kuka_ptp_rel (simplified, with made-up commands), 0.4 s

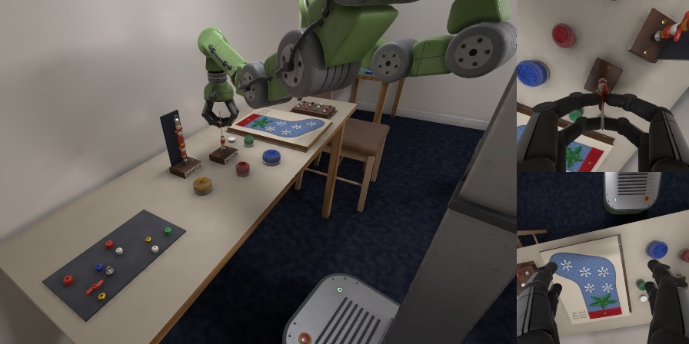R joints 8 -28 91 56 105 165 7, 451 -248 206, 0 0 -100, 0 100 0, 126, tips 18 -74 147, 18 74 147, -18 74 147, -18 -74 147. L joints -19 36 17 51 131 132 5, 614 19 119, 0 0 -100, 82 57 0, 5, tips 18 10 130, 18 -11 130, -18 -6 129, -18 6 129. Torso joints 731. Base. Camera -62 567 495, 57 -61 -55, -74 -67 -2

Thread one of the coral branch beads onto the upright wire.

L: PTP_REL {A1 0.03, A2 0.18, A3 -1.74, A4 -0.23, A5 1.97, A6 -3.04, A7 1.95}
L: GRIP(0.0)
L: SET_thumb({thumb_x 0.0, thumb_y 6.0, thumb_z 3.5})
L: SET_index({index_x 0.0, index_y -11.0, index_z 7.3})
L: SET_middle({middle_x 0.0, middle_y -8.2, middle_z 4.9})
L: SET_ring({ring_x 0.0, ring_y 8.2, ring_z 5.0})
